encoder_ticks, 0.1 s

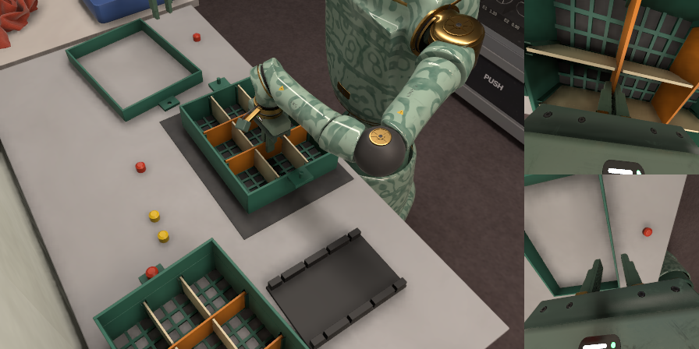R joints 124 66 -113 93 -115 105 -114, 511 -424 149, 0 -1 -100, -96 -27 1, 34. L joints 92 31 -90 111 114 -107 120, 448 97 54, 0 0 -100, 8 -100 0, 3. Torso joints 248. Base. Camera 833 782 935, -29 -55 -79, -88 47 0
3458,2797,758,3102,740,3248,750,34,3096,2397,1024,3315,3351,825,3410,3,248,0,0,2048

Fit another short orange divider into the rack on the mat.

3441,2799,760,3104,741,3229,766,34,3094,2398,1023,3315,3348,826,3409,24,248,0,0,2048
